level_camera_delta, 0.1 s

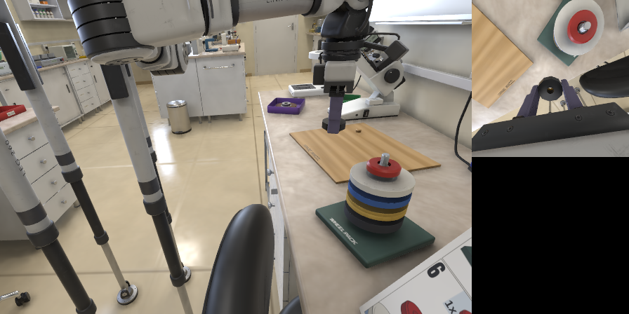R 184 189 474, 0 100 0, -35 0 -94, 43. Base. Camera 1140, -4 47 88, 100 8 0

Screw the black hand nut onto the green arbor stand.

R523481455500500500490
